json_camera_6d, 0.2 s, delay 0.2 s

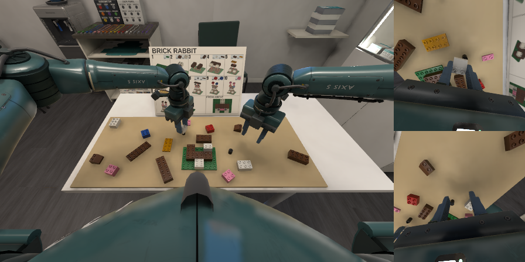R 194 16 497, 0 66 75, 77 48 -42, 46. L -58 -16 561, 0 65 76, 50 -65 56, 31. Base. Head 0 49. Camera 1214, 0 -66 -75
{"right": {"position": [0.194, 0.016, 0.497], "rotation": [0.642, -0.577, 0.505, 0.767, 0.485, -0.421], "gripper": 0.046}, "left": {"position": [-0.058, -0.016, 0.561], "rotation": [-0.863, -0.383, 0.328, 0.505, -0.655, 0.563], "gripper": 0.031}, "base": [0.000, 0.000, 0.000], "head": [0.001, 0.855]}

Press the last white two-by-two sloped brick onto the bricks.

{"right": {"position": [0.217, 0.019, 0.503], "rotation": [0.700, -0.537, 0.471, 0.714, 0.529, -0.459], "gripper": 0.046}, "left": {"position": [-0.039, 0.010, 0.531], "rotation": [-0.473, -0.665, 0.578, 0.881, -0.356, 0.312], "gripper": 0.000}, "base": [0.000, 0.000, 0.000], "head": [0.000, 0.855]}
